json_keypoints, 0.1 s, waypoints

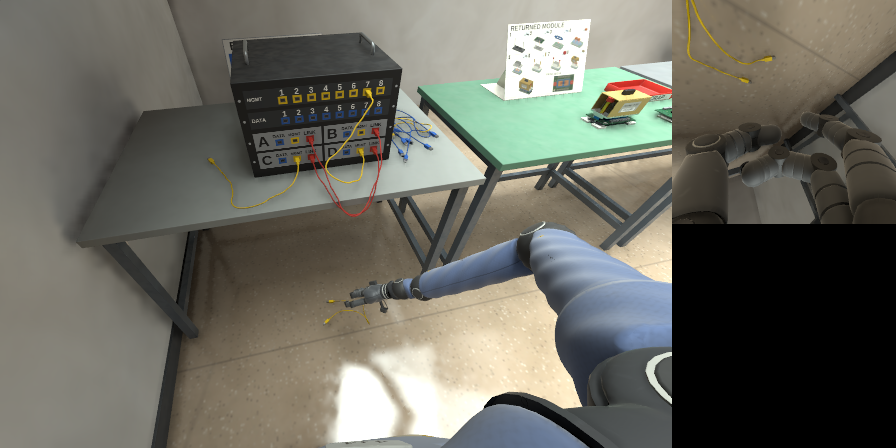R 730 -237 299, 41 61 -68, -46 78 42, 0, tips 0 -15 162, 15 31 178, -15 -25 119. Base. Head -14 46. Camera 134 -25 1421, 67 -16 -73, -24 -97 0
{"arm": {"points": [680.0, -310.4, 380.3, 734.4, -245.2, 294.9, 725.1, -229.5, 303.3], "thumb": [0.0, -14.6, 161.6], "index": [15.2, 30.5, 178.3], "middle": [-15.2, -25.1, 118.7]}, "base": [0.0, 0.0, 0.000], "head": [-0.239, 0.806]}

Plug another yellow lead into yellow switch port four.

{"arm": {"points": [667.1, -318.9, 384.7, 715.0, -255.1, 294.6, 706.7, -239.3, 303.6], "thumb": [0.0, -14.7, 161.7], "index": [15.2, 30.2, 178.3], "middle": [-15.2, -25.2, 118.7]}, "base": [0.4, 0.1, 0.001], "head": [-0.238, 0.806]}
